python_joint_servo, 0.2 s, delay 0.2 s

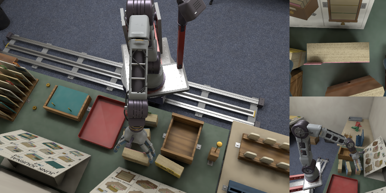R joints 12 1 116 -11 36 112, 817 -133 120, 43 -21 -88, -43 -90 0, 126, tips 18 -80 143, 18 81 143, -18 81 143, -18 -81 143. Torso joints 153. Base. Camera 1104 -29 1197, -46 -2 -89, 13 99 -9
arm.servo_j([0.203, 0.019, 2.024, -0.199, 0.620, 1.948])
arm.gripper.move(0.126)
arm.move_thumb(0.018, -0.080, 0.143)
arm.move_index(0.018, 0.081, 0.143)
arm.move_middle(-0.018, 0.081, 0.143)
arm.move_ring(-0.018, -0.081, 0.143)
torso.move(0.153)
base.move(0.000, 0.000, 0.000)

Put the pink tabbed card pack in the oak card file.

arm.servo_j([0.201, 0.043, 2.083, -0.227, 0.539, 1.983])
